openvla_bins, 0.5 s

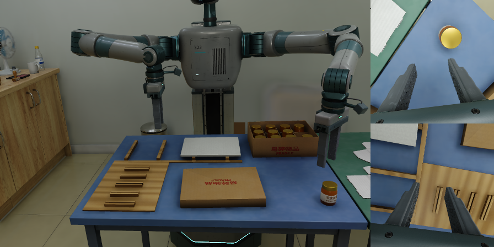R -101 -2 1228, 5 94 34, -7 35 -94, 47. L 457 115 1025, 5 93 36, -76 27 -60, 58. Base. Camera 603, -5 -94 -35

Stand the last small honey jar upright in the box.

128 128 128 128 128 128 94 125 156 109 128 128 128 116 128 128 128
